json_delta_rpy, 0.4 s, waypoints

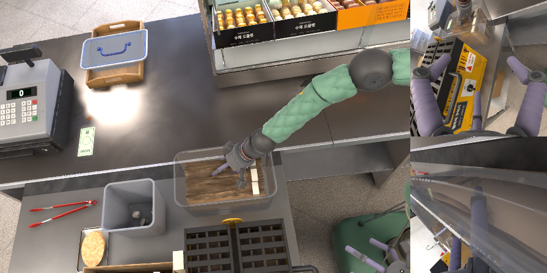R 755 -260 888, 62 -1 -79, -69 -49 -53, 55. L 426 82 1055, 56 -66 -49, -81 -55 -20, 102. Camera 671 205 1999, 10 -48 -87, -99 7 -16

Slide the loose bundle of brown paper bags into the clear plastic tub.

{"right": {"position": {"x": -3.5, "y": -0.1, "z": 67.7}}}
